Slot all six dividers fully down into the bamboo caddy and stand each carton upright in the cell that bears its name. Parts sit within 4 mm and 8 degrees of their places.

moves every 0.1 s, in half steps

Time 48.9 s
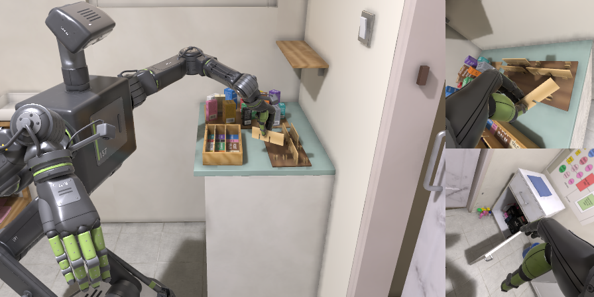C527 R446613366500600500560500420096t515488623i521606624m504606625r487607622l472604602e372606362 L536650571500600502437501422000t514461624i520445626m503446627r490460566l479461560e469593608

L408500505499464504500e475504517
L408500505499464504500e476500515
L408502505501464504500
L408502505501462504500
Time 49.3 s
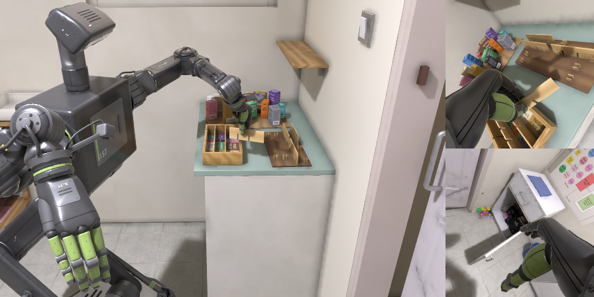C527 R446612366500600500560500420096t515488623i521606624m504606625r487607622l472604602e373606362 L516650573500600501460501408000t514461624i520445626m503446627r490460566l479461560e463595612

L413502507499462502500
L420506507499464502500e482502509
L430510508499464504500e485488506
L443510513499466504500e487478502
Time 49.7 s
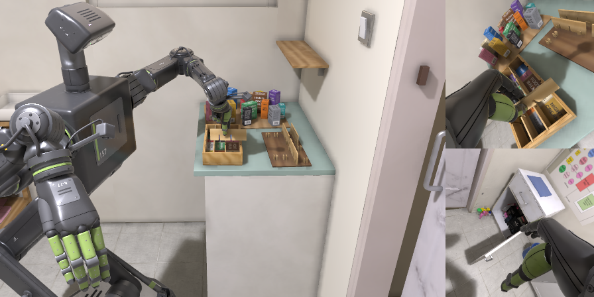C527 R446612366500600500560500420096t515488623i521606624m504606625r487607622l472604602e373606362 L502651574500600501483501401000t514461624i520445626m503446627r490460566l479461560e459595614

L462510513499472504500e488486504
L480510510499480504500e496494501
L492506506501490503500
hold
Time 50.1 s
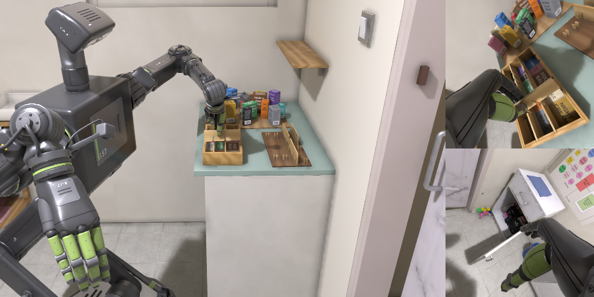C527 R446612366500600500560500420096t515488623i521606624m504606625r487607622l472604602e372606362 L496652577499600501499501400000t514461624i520445626m503446627r490460566l479461560e458593614

L500500500499500502500
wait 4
L502498501
hold
hold
L503500499
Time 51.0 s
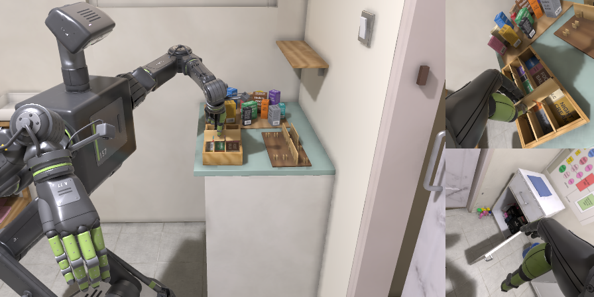C527 R446612366500600500560500420096t515488623i521606624m504606625r487607622l472604602e372606362 L496652577498600500499500400000t514461624i520445626m503446627r490460566l479461560e458593614

hold
hold
L502498501504502501500
L502498501507504504500
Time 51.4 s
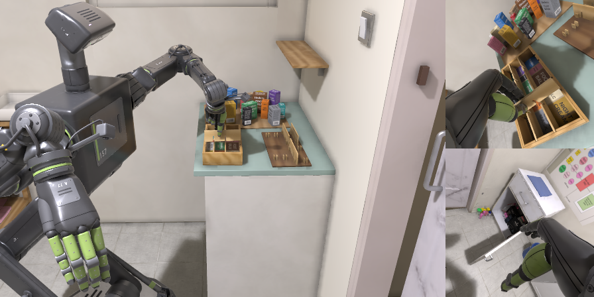C527 R446612366500600500560500420096t515488623i521606624m504606625r487607622l472604602e372606362 L497652577498600501498501400000t514461624i520445626m503446627r490460566l479461560e459592614

L503500499508504507500
L503500499508506507500
L503500499508506507500
L503500499507504504500
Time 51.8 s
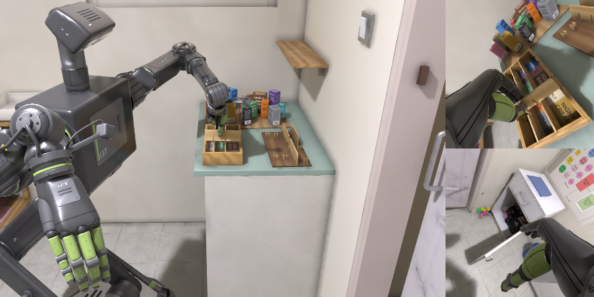C527 R446612366500600500560500420096t515488623i521606624m504606625r487607622l472604602e372606362 L497653577493599508494508400000t514461624i520445626m503446627r490460566l479461560e462590611

L500500500505502504500
hold
L500498500500500500500
hold
L502500501
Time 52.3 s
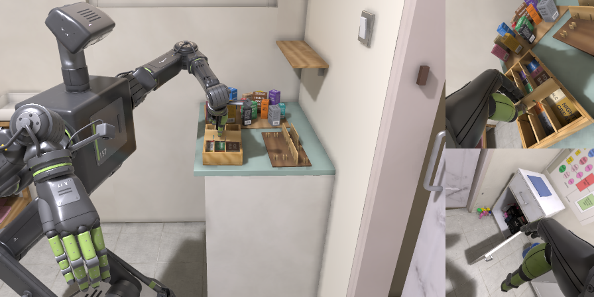C527 R446612366500600500560500420096t515488623i521606624m504606625r487607622l472604602e372606362 L497653577492599510493510401000t514461624i520445626m503446627r490460566l479461560e464589610

L499508502
L499516502
L499516502
L502512501
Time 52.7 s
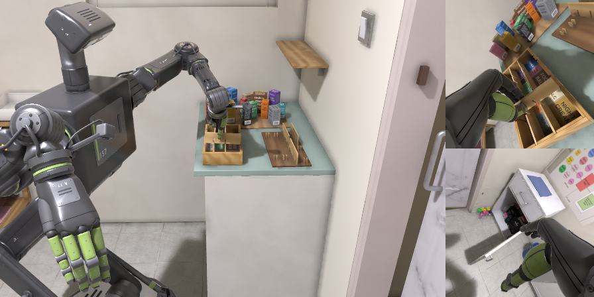C527 R446612366500600500560500420096t515488623i521606624m504606625r487607622l472604602e372606362 L497656577492599510493510401000t514461624i520445626m503446627r490460566l479461560e464589610

L502510501
L504510501e502510501
L502514501499498497500e502514501
L498518499499498496500e501516503
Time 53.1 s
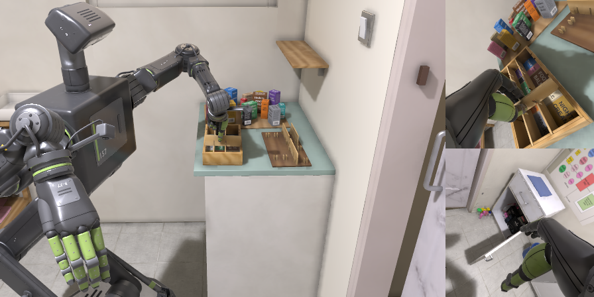C527 R446612366500600500560500420096t515488623i521606624m504606625r487607622l472604602e373606362 L497658577493599510494509401000t514461624i520445626m503446627r490460566l479461560e465591610

L497524501501500492500e499518504
L497530501501500492500e499526504
L497532501500500494500e502520501
L497530501e505514497
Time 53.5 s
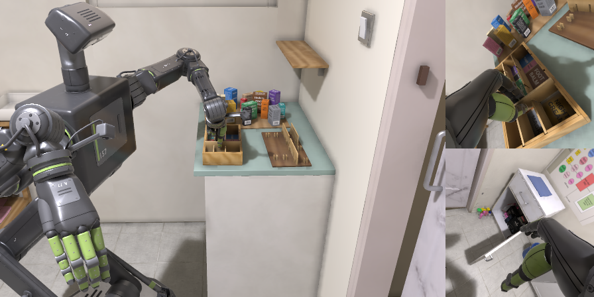C527 R446612366500600500560500420096t515488623i521606624m504606625r487607622l472604602e373606362 L497665577498599510494510401000t514461625i520445626m503446627r490460566l479461560e465595611

L500522500
L500514500
hold
L499500502
hold
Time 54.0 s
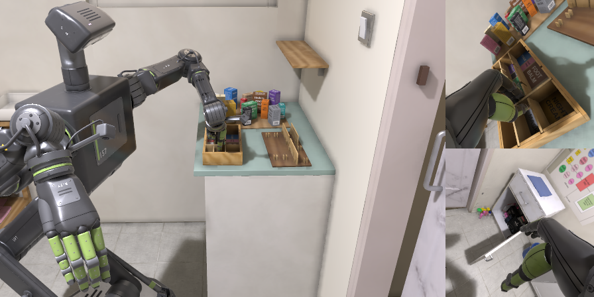C527 R446613366500600500560500420096t515488623i521606624m504606625r487607622l472604602e372606362 L497668577498599510494510401000t514461625i520445626m503446627r490460566l479461560e466596610

hold
Lt499500500i501500500m500500499
Lt499500500i500501500m500501500
Lt500502500i499498500m500498500
L500496500t500503500i499496500m499496500
L500480500498506499500t501507500i500492500m500491500
L502460501498516499500i502494500m501493500
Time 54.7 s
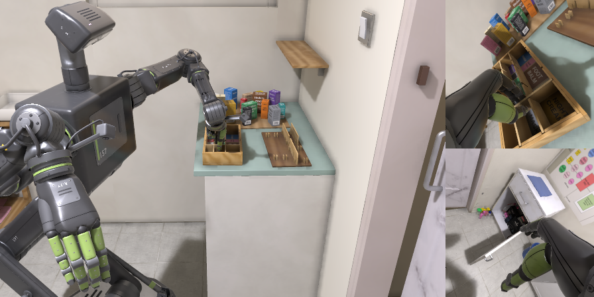C527 R446613366500600500560500420096t515488623i521606624m504606625r487607622l472604602e372606362 L497666577498600510492509401009t514465625i520441626m503441626r490460566l479461560e464596611

L508440503498524499500i503497499m502496499
L516432508498532499500t500501500i503499500m502499499
L531444515498534499500m502500499
L547462524498536499500
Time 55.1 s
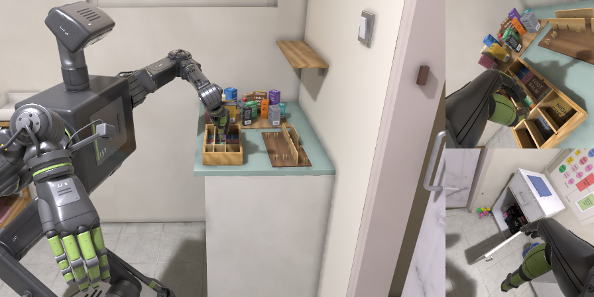C527 R446612366500600500560500420096t515488623i521606624m504606625r487607622l472604602e372606362 L500653578500600508471508405017t515469625i523437626m505437625r490460566l479461560e456598616

L563484532498536499500
L574498537498536499500
L582506540498536499500
L581508542498536499500
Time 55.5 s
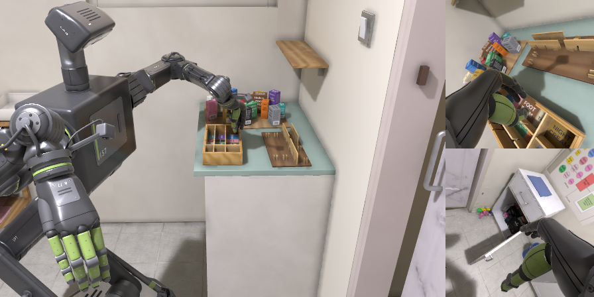C527 R446612366500600500560500420096t515488623i521606624m504606625r487607622l472604602e372606362 L513652585501600506450506414017t515469625i524437626m506438625r490460566l479461560e450602619

L581510542498536499500
L582510540498536499500
L582508540498536499500
L582508540498536499500
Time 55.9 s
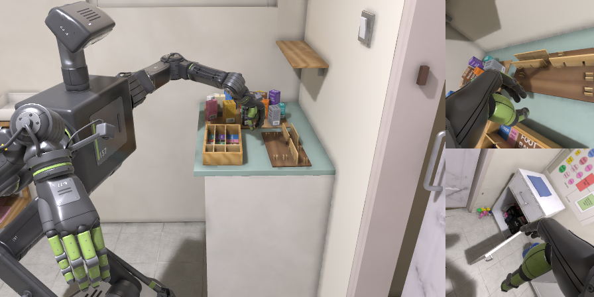C527 R446612366500600500560500420096t515488623i521606624m504606625r487607622l472604602e372606362 L533654594501600504426504433017t515469625i524437626m506438625r490460566l479461560e449602619

L582508540498536499500
L582508540498536499500
L582510540498536499500
L580510537498536499500
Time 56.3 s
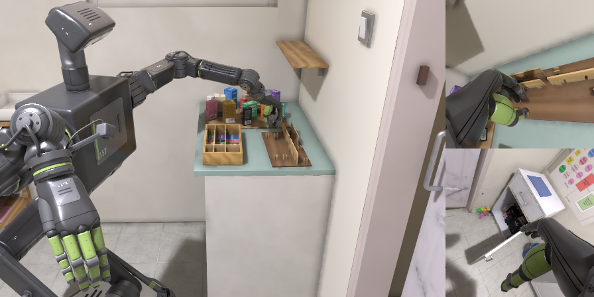C527 R446612366500600500560500420096t515488623i521606624m504606625r487607622l472604602e372606362 L550656603501600503411502454017t515469625i524437626m506438625r490460566l479461560e455599616

L580510537498536499500
L578512539497536501500
L575514542497536501500
L566514541499534497500
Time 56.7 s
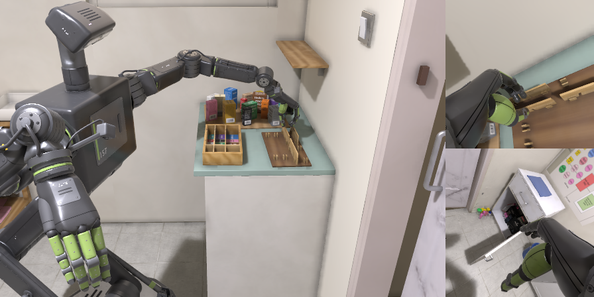C527 R446612366500600500560500420096t515488623i521606624m504606625r487607622l472604602e372606362 L566658612499600501402499480017t515469625i524437626m506438625r490460566l479461560e468597609

L546514532499528496500
L526514523501520498500
L510508514
hold
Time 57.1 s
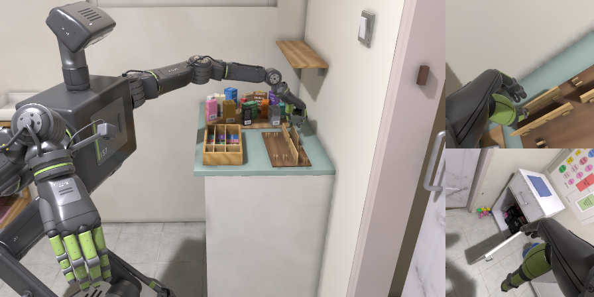C527 R447612366500600500560500420096t515488623i521606624m504606625r487607622l472604602e372606362 L573661617500600501400500495017t515469625i524437626m506438625r490460566l479461560e476601603

hold
hold
hold
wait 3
L498496499
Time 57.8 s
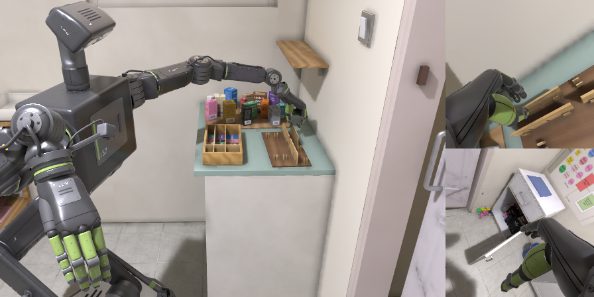C527 R446612366500600500560500420096t515488623i521606624m504606625r487607622l472604602e372606362 L573661617500600501400500495017t515469625i524437626m506438625r490460566l479461560e476601603

hold
hold
hold
L498510499
L496522499501500498500
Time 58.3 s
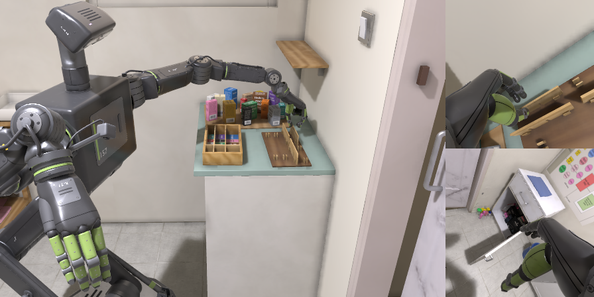C527 R446612366500600500560500420096t515488623i521606624m504606625r487607622l472604602e372606362 L573662617500600501400500495017t515469625i524437626m506438625r490460566l479461560e476601603

L496528499
L498526499
L498516499
hold
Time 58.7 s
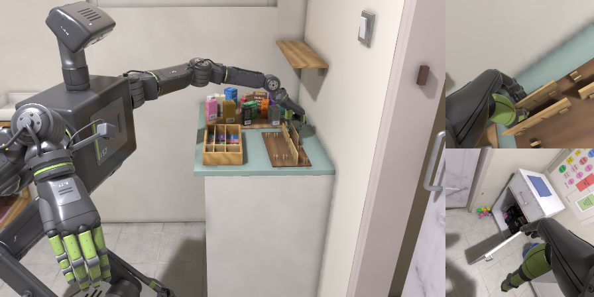C527 R446612366500600500560500420096t515488623i521606624m504606625r487607622l472604602e372606362 L573668617501600502400501495017t515469625i524437626m506438625r490460566l479461560e476603603

hold
hold
Lt501492499i497508499m498508500
hold
Li498507500
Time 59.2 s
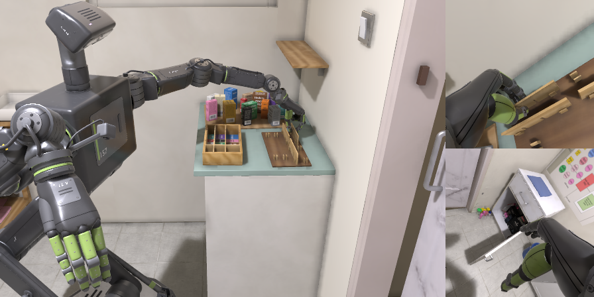C527 R446612366500600500560500420096t515488623i521606624m504606625r487607622l472604602e372606362 L573668617501600501400501495005t516463624i521443625m504443625r490460566l479461560e476603603

hold
Lt500498500
Lt499496500i500502499m500502499
Lt499495500m500503500
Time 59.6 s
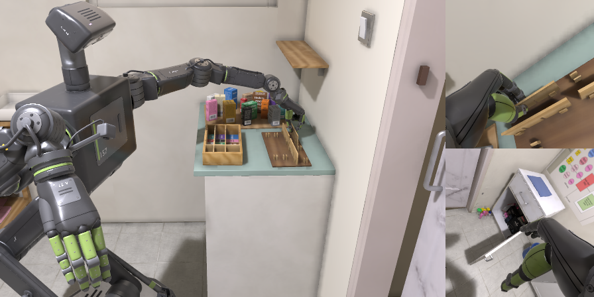C527 R446612366500600500560500420096t515488623i521606624m504606625r487607622l472604602e372606362 L573668617501600501400501495002t515462625i521445626m504445625r490460566l479461560e476603603

Lt499494499i501502498
Lt499493498i501503498m500503499
Lm500503498
Lt499493497i499504499m500503497
Li498505499
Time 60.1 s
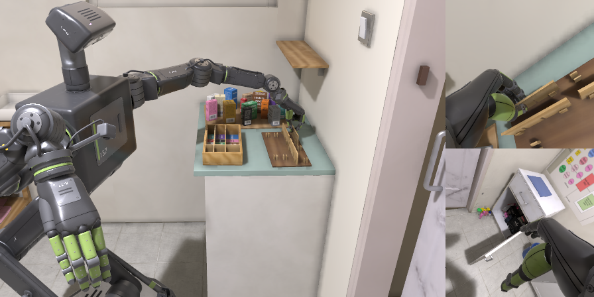C527 R446612366500600500560500420096t515488623i521606624m504606625r487607622l472604602e372606362 L573668617501600501400501495000t514461625i522445625m504445625r490460566l479461560e476603603

hold
Le498506499
Le497518501
Re499500502 L500496500e495522503
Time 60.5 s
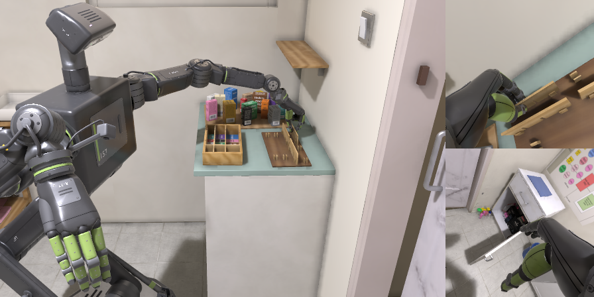C527 R446612366500600500560500420096t515488623i521606624m504606625r487607622l472604602e373606362 L573668617501600501400501495000t514461624i520446625m504446624r490460566l479461560e475604603

Le495528503
hold
L499496502e496518501
Le494524500
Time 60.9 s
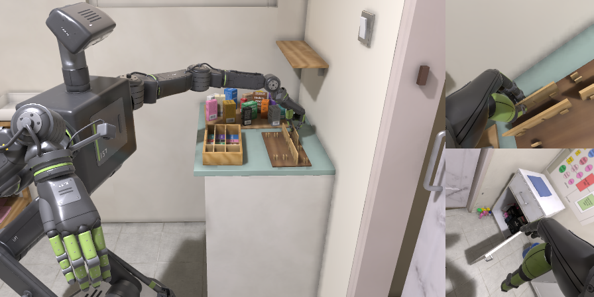C527 R446613366500600500560500420096t515488623i521606624m504606625r487607622l472604602e372606362 L573668617501600501400501495000t514461624i520446625m504446624r490460566l479461560e475609604

Le498524499
Le499522497
L500496500e497522497
L500496500503500499500e501522498
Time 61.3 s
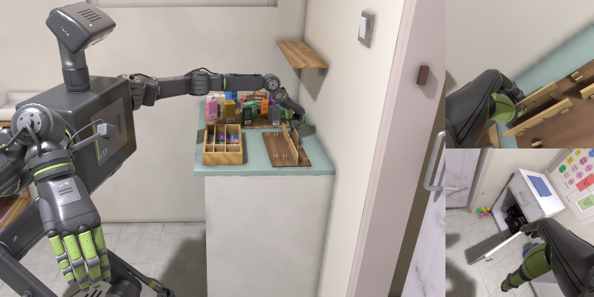C527 R446613366500600500560500420096t515488623i521606624m504606625r487607622l472604602e372606362 L573668617501600501400501495000t514461624i520446625m504446624r490460566l479461560e474614603

Le497522497
L499496497e499522496
L498496499e502522494
Le501524492
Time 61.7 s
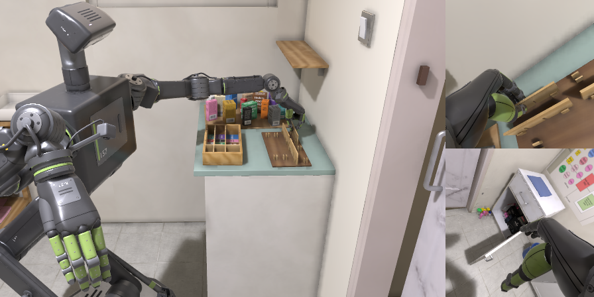C527 R446613366500600500560500420096t515488623i521606624m504606625r487607622l472604602e372606362 L573668617501600502400501495000t514461624i520446625m504446624r490460566l479461560e474618602

Le506526489
L500496500e506524487
Le507522485
Le507522485
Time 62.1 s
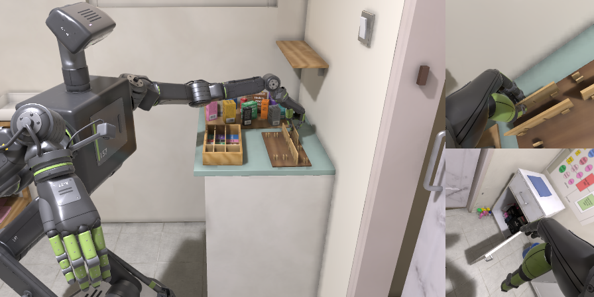C527 R446612366500600500560500420096t515488623i521606624m504606625r487607622l472604602e372606362 L573668617501600501400501495000t514461624i520446625m504446624r490460566l479461560e475624600

Le508524484
L498498499e509526480
L499496502e510522478
Le512520477
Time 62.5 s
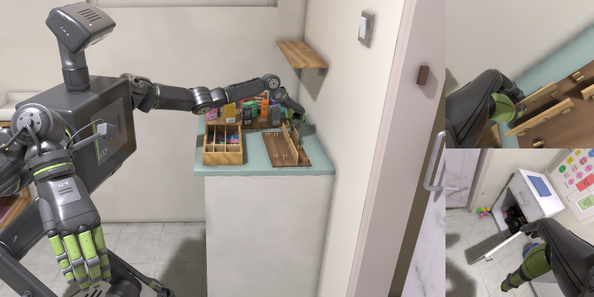C527 R446612366500600500560500420096t515488623i521606624m504606625r487607622l472604602e372606362 L573667617501600501400501495000t514461624i520446625m504446624r490460566l479461560e477629596

Le513520475
L498498499e513520473
Le514516471
Le516512472
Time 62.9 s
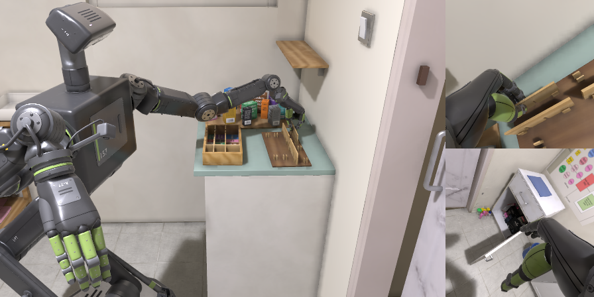C527 R446612366500600500560500420096t515488623i521606624m504606625r487607622l472604602e372606362 L573667617501600501400501495000t514461624i520446625m504446624r490460566l479461560e480633590

L500498500e517510470
Le515506475
L498498499
hold
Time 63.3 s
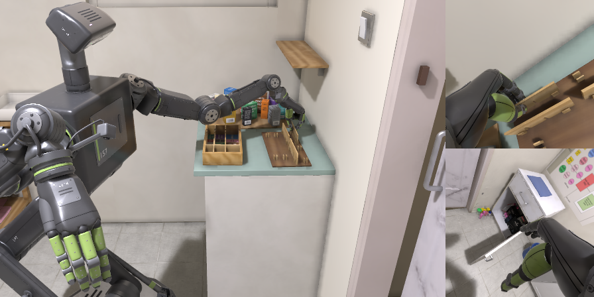C527 R447612366500600500560500420096t515488623i521606624m504606625r487607622l472604602e372606362 L573668617500600501400501495000t514461624i520446625m504446624r490460566l479461560e483634586

hold
L497478501
L498460499500498500500
L501446492500488500500
